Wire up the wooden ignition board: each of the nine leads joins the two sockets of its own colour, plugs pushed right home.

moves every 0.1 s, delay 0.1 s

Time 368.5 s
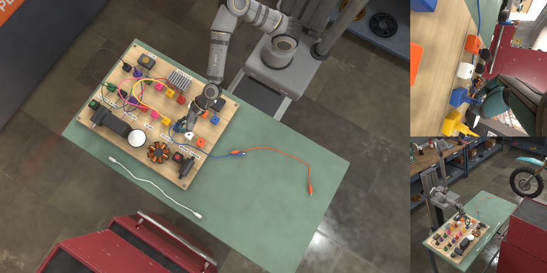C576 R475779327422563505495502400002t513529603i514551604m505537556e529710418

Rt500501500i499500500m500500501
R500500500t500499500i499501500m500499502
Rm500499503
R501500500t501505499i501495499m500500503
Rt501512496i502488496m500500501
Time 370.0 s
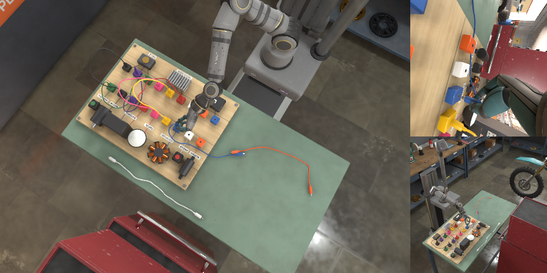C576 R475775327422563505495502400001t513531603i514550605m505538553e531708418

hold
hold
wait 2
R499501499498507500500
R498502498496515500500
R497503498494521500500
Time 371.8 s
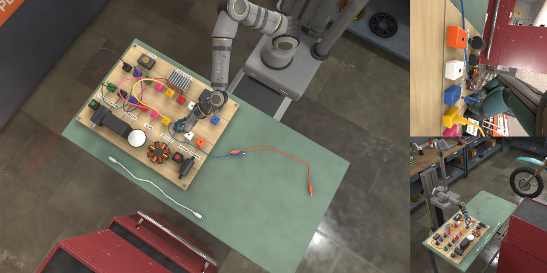C576 R474776327426564521469495405001t513531603i514550605m505538553e528711412

R500506499
R500507500
R500506500
R500505501500498500500
R500505501500492500500
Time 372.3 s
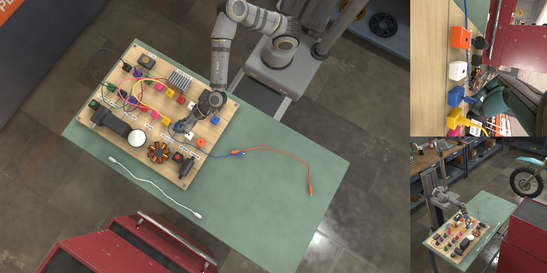C576 R474778327427565521469497405001t513531603i514550605m505538553e527712412

R500505503500484500500
R500505503500478500500
R500505504500476499500
R499505504500475499500t505516493
R499505504500474499500
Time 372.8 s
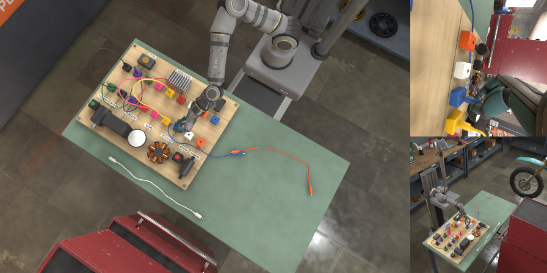C576 R474779327424565507488496401000t512531603i514550605m505538553e528712418

R499505504500475500500e501508522
R499505503500478500500e499509518
R499505501500491500500e497510510
R499505499501506499500e495509501
R499505498501518499500e494509492
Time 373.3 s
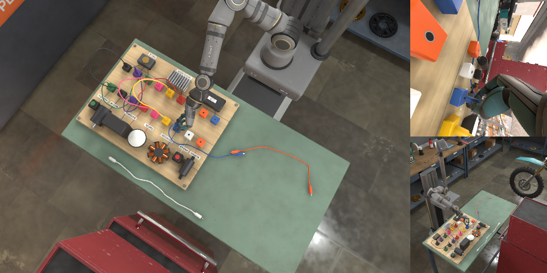C576 R474779328425564484518496402000t512532603i513551605m505538553e529714426

R500505497501523499500e493508486
R500506498500525499500e493506481
R500506498500526499500e495501475
R500506498500526500500
R500505498501524500500t505514495i503482493
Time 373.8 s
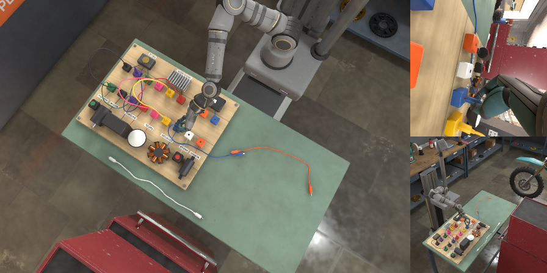C576 R474780327424565504491496401000t512532603i513551605m505538553e526716421

R500505499501511500500
R499505501501497499500
R499505502500491499500
hold
hold
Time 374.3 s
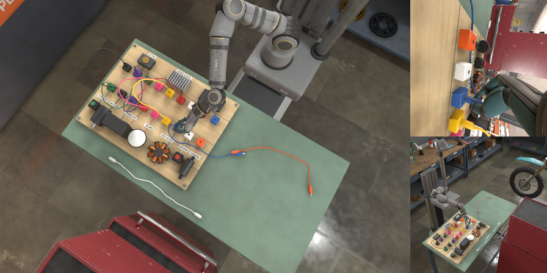C576 R475780327425565514478496402000t511532603i513551605m505538553e526715416

hold
hold
R499506501501492499500t506518493i504479491
R499507502501484499500t507524488i505473486
R498507503501478499500t507525488i506473486
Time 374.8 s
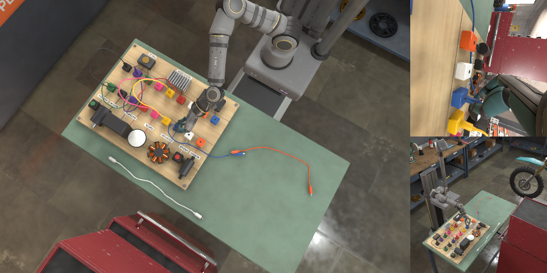C576 R474780327424565509484496401000t512532603i513551605m505538553e526715418

R498507504501475499500t507525487i506472485
R498507504501474499500
R498507503500476500500e500508518
R498507501500489500500e497512512
R499506500500505500500
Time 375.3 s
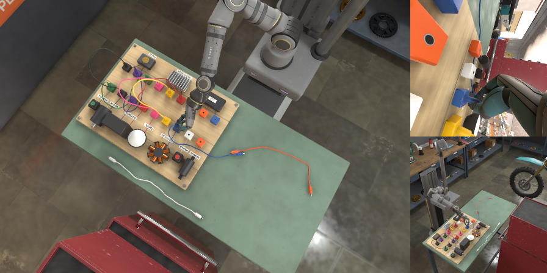C576 R474781327425565485516497401000t512533603i513551605m505538553e528714425

R499506498500517499500
R499506497501523499500
R499506497501525499500
R499506498501524499500
R499507499500511499500
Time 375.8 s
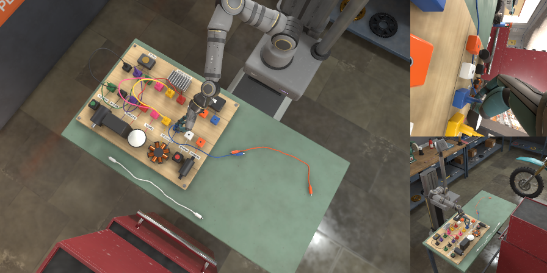C576 R475781327424565502495496400000t512532603i513551605m505538553e526718424

R498507501500496499500
R498507503500483500500
R498506503501479500500t509525487
R497505502501483500500
R497503501t506519491i504478490
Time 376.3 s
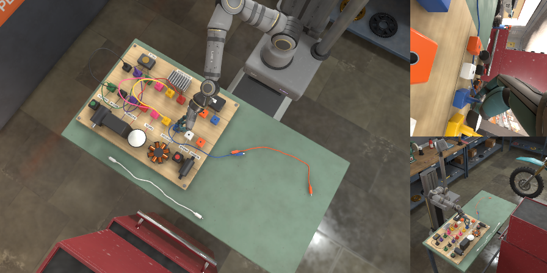C576 R475781327424564495503496400000t512532603i513551605m505538553e526718424

R498502500t501507498i501492498
R498501499t499500500i500501500
R498500499t499499500i500501500
R498499499t499501500i500499500
R502495500t499500500i500499500
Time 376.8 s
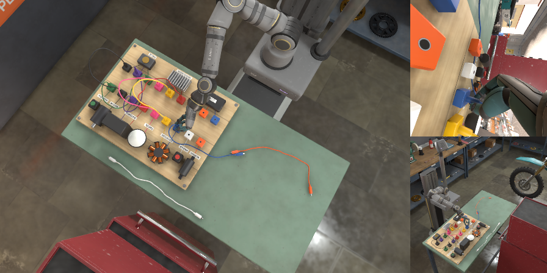C576 R474781327424565491509497400002t512530603i513553605m505538553e527717426

R507491500t499497500i500503500
R513487501t500490500i500508500m500500502
R517484502t501489501i500509500m500499506
R520482503t501492501i500504500m500500505
R520480503m500500505
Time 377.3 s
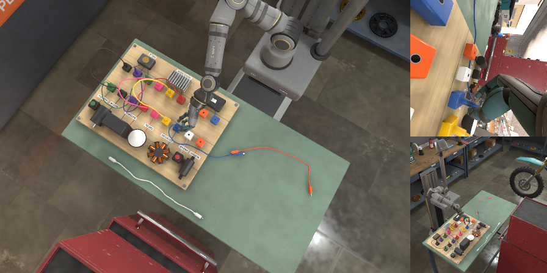C576 R478777328424565491509497400015t512521604i513561605m505537557e529714426

R517485502t500499500m500500504
R511490501
hold
R502498500m500500501
hold
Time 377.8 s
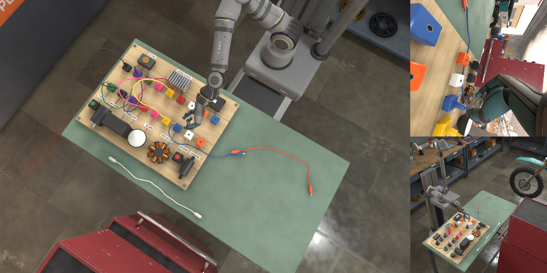C576 R483772328424565491509497400017t512519604i513560605m505537562e533708428

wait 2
R501496500
R504491500
R508481501
R512474501500500499500
R518469500501499494500
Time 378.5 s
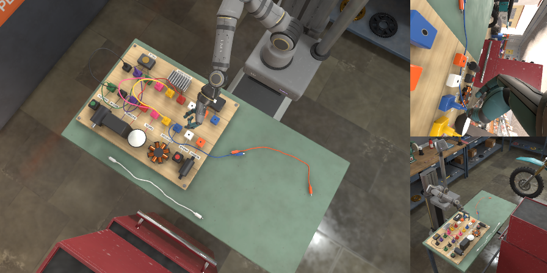C576 R485768329424565491509497400017t512519604i513560605m505537562e534706428

R524469498502499488500e554446477
R525473496503499485500e555449472
R523478493502500485500
R521483492501500486500
R521487492501499485500
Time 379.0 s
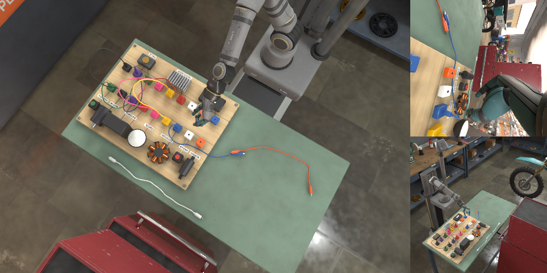C576 R494758328435576492509498400017t512519604i513560605m505537562e551689421

R527489491502499482500
R533490489503498478500
R539492487504498475500
R541495485504497474500
R542497484504498473500
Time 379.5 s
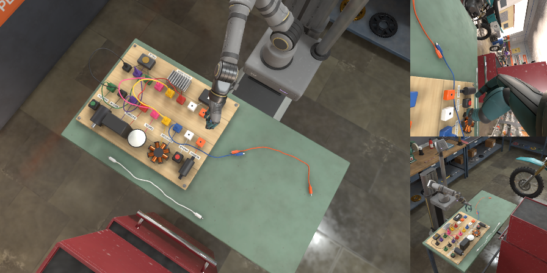C576 R506754323457590494510498401017t512519604i513560605m505537562e543696426

R542498483504498474500
R541499483504498474500
R541500483505498474500
R541501484505498474500
R541502484505498474500
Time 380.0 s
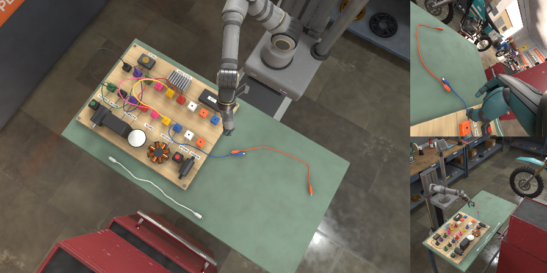C576 R524754317492600498512499401017t512519604i513560605m505537562e535702421

R540505484504498474500
R540508483504498474500
R538514484505498474500e482527477
R536520485505498474500
R532527487505498474500
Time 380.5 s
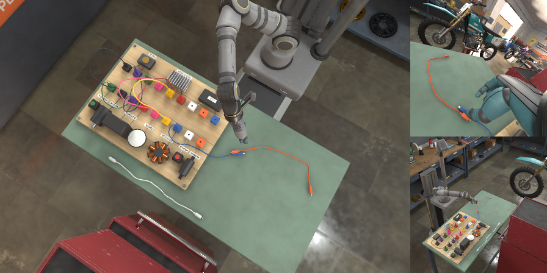C576 R541757310527596504515500401017t512519604i513560605m505537562e529709413

R527533488505498474500
R522538490505498475500
R517540492505498476500
R512538495504499481500
R508536496503499486500
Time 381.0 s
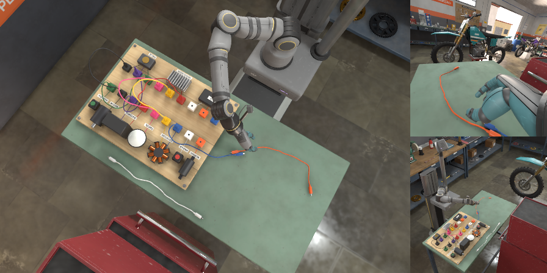C576 R551770306558581510517500402017t512519604i513560605m505537562e522725405

R504538498
R502541499501500496500
R501540500
R500536500e498521497
R499528500
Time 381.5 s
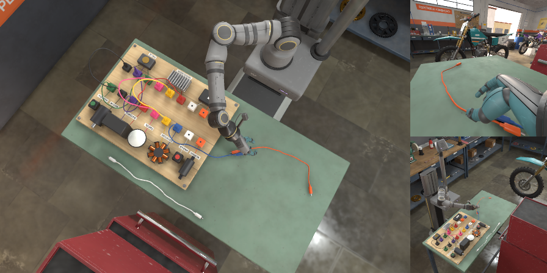C576 R553785305566574512518500402017t512519604i513560605m505537562e520736401

R499520500
R499512500
R500507502
R501503510
R502501520
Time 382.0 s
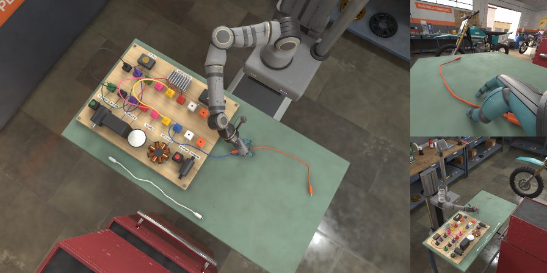C576 R553792305566574512518500402017t512519604i513560605m505537562e519741401

R502500529
R503500533
R503500534
R504500534
R503500533
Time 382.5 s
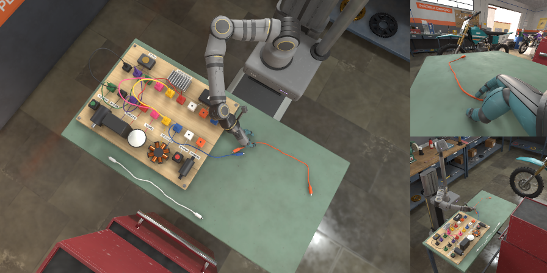C576 R555792316565575512518500402016t513520604i513560605m505537562e519739410

R503499531t500499501
R502495523e503498523
R501490513
R500481505
R499472499
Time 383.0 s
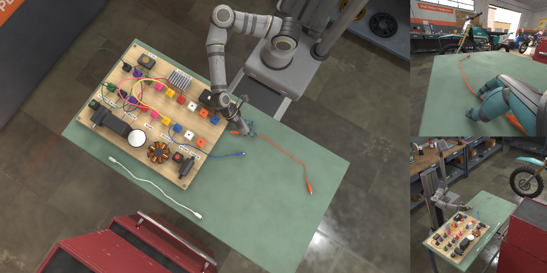C576 R556791326565575512518500402017t513518605i513560605m505537562e520737421

R495463492t500501499
R489458483
R481460469
R474466457
R470473450
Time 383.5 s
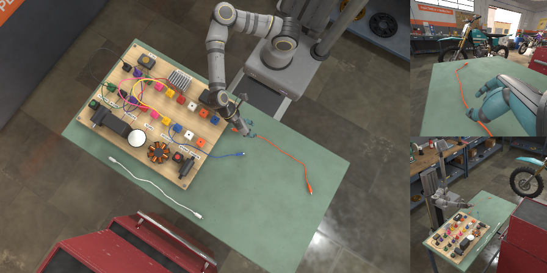C576 R552777320565575512518500402016t513519604i513560605m505537562e521731419

R469478449
R472482454499500500500e502508452
R477485461e504507458
R483490472
R489494482
